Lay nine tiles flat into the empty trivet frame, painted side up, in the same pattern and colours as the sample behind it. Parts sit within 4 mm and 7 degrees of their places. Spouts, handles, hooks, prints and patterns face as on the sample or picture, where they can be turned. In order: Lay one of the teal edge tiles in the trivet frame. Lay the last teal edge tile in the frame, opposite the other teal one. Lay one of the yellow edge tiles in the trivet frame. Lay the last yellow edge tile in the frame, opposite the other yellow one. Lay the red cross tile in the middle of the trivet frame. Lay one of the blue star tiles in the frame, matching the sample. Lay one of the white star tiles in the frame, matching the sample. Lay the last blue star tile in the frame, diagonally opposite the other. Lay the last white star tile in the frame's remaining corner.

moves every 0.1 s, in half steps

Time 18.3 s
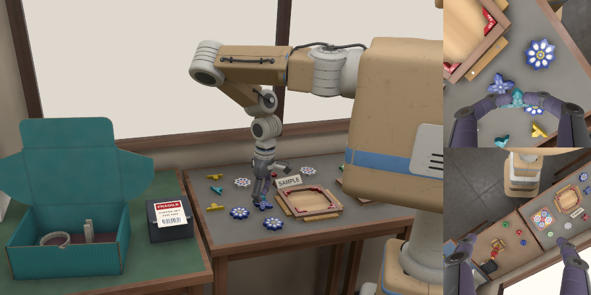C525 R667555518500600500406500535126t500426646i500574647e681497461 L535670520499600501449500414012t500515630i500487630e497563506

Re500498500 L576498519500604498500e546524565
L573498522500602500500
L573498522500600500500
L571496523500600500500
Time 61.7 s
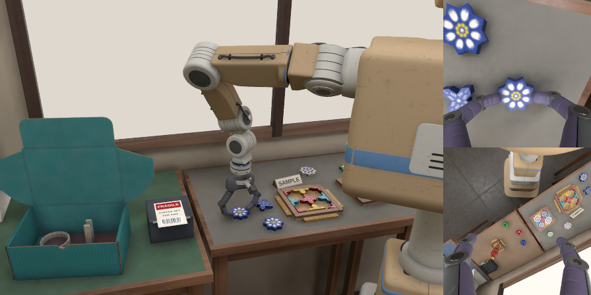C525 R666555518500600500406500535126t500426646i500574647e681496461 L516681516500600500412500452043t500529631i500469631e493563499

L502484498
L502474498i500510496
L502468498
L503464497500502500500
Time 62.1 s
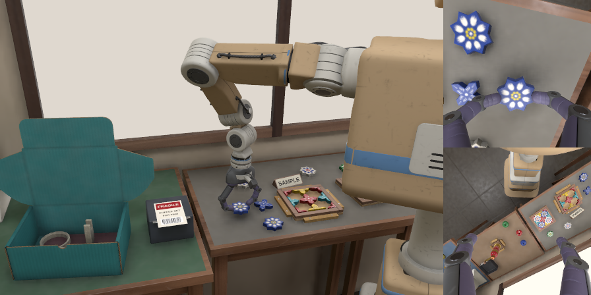C525 R666555518500600500406500535126t500426646i500574647e681496461 L516676516500600500412500452043t500529631i500469631e492560496

L509466502
L529468512500508500500
L554474520500516500500
L584482534500524500500
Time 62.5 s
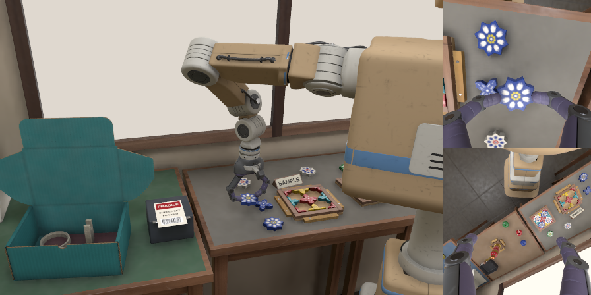C525 R666555517500600500406500535126t500426646i500574647e681497461 L524670520500600500408500460043t500529631i500469631e492559497

L608490543500532500500
L620494548500534500500e560548599
L622496550500536500500
L623496554500536502500
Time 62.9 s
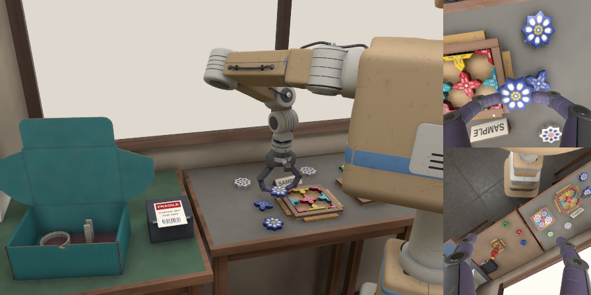C525 R667555518500600500406500535126t500426646i500574647e681497461 L546669529500600500402500482043t500529631i500469631e504569516

L624502549500536500500
L615510545500534500500
L601518538500530500500
L576518528502522500500
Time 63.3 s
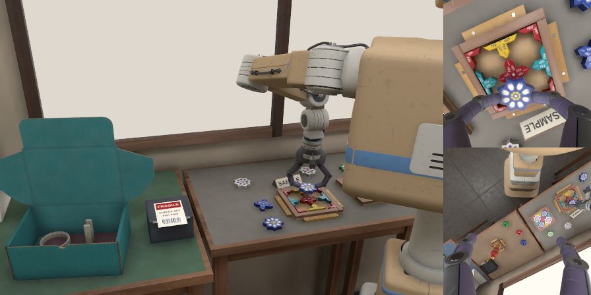C525 R667555518500600500406500535126t500426646i500574647e681497461 L571672540500600499400500507043t500529631i500469631e525576533

L547514518502512500500
L520508506
L506500499
hold
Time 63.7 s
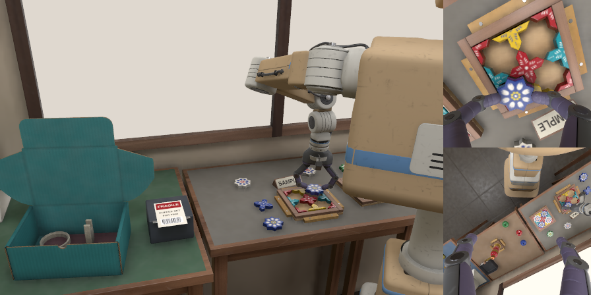C525 R666555518500600500406500535126t500426646i500574647e681497461 L577674542500600500401500512043t500529631i500469631e531579535

hold
L500498500500502500500
L498500502
L500502500
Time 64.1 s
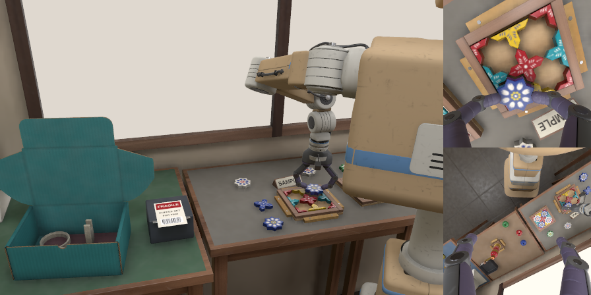C525 R667555518500600500406500535126t500426646i500574647e681497461 L577675543500600500401500513043t500529631i500469631e531579535

L500502498
L500504498
L500506498
L501506496
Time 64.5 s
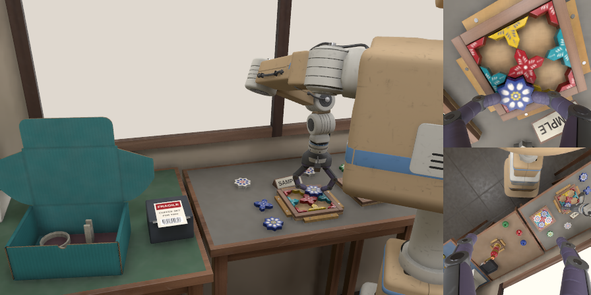C525 R666555518500600500406500535126t500426646i500574647e681497461 L576676543500600500401500513043t500529631i500469631e532579535

L502506498
hold
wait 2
Lt500496499i500506499
Lt500501500i500501500
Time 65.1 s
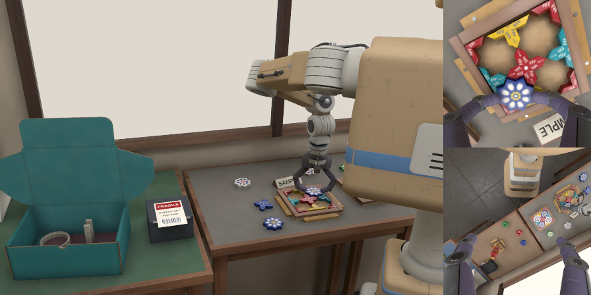C525 R666555518500600500406500535126t500426646i500574647e681497461 L577677543500600500401500513043t500529631i500469631e532580535

Lt500502500i500498501
Lt500504500i500496503
Lt500504501i500497501
Li500499500
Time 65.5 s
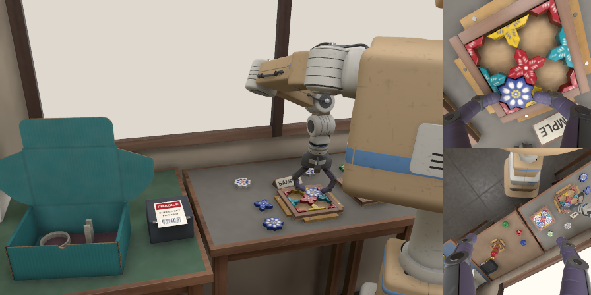C525 R666555518500600500406500535126t500426646i500574647e681497461 L576677543500600500401500513049t500532631i500467633e532580535

L501494496i500500499
L501486496
L502478500
L502476502
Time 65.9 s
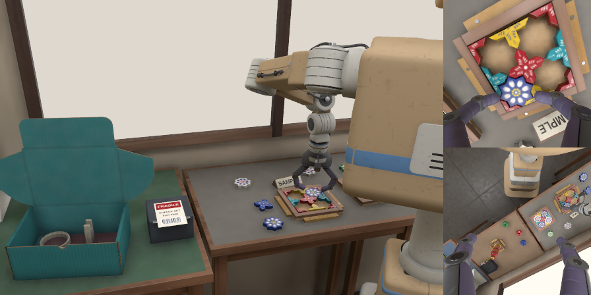C525 R666555518500600500406500535126t500426646i500574647e681497461 L577675543500600500401500513050t500534632i500467632e531579535

L503478512500504500500
L505480532500508500500
L507484558500512500500e524482515
L511490582500518500500e537482520
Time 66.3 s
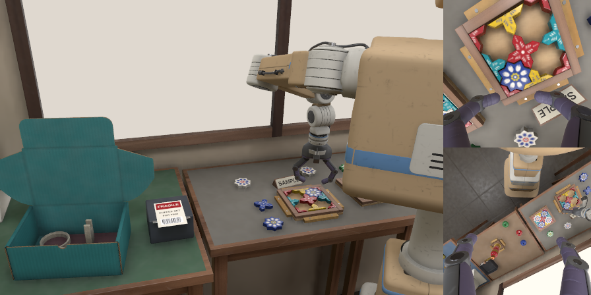C525 R666555518500600500406500535126t500426646i500574647e681496461 L577672550500600500402500518050t500534632i500467632e533576537

L512494598500522500500
L513496602502522500500
L512496598502522502500
L510500590502520502500
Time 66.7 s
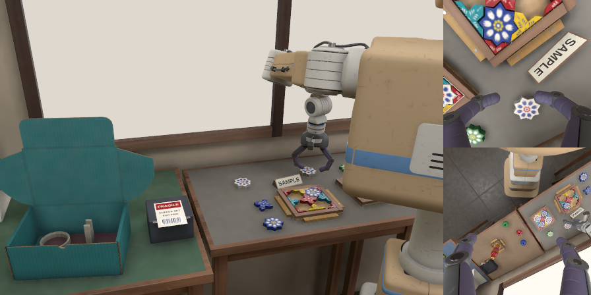C525 R666555518500600500406500535126t500426646i500574647e681497461 L580671572500600499406500534050t500534632i500467632e546574541

L509500574502516500500
L507498548502510500500
L503498524502506502500
hold
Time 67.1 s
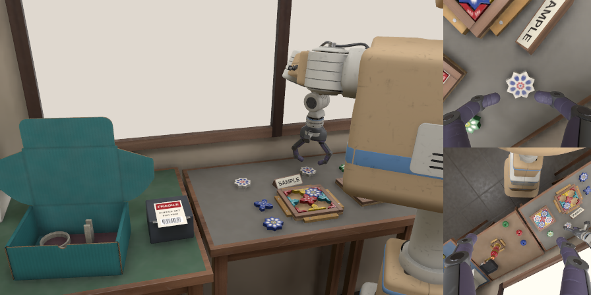C525 R667555518500600500406500535126t500426646i500574647e681497461 L581672584500600499410501543050t500534632i500467632e560575542

hold
hold
hold
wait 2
L501496494
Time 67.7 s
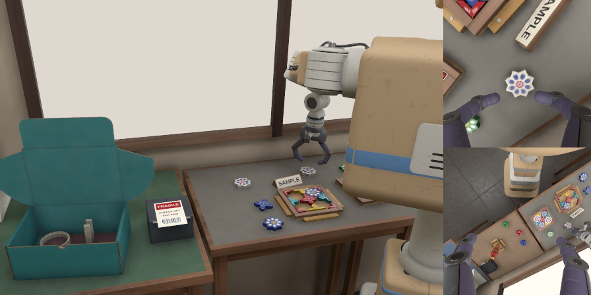C525 R667555518500600500406500535126t500426646i500574647e681497461 L581672585500600500410500543050t500534632i500467632e560575542

hold
hold
hold
L492502494500498500500
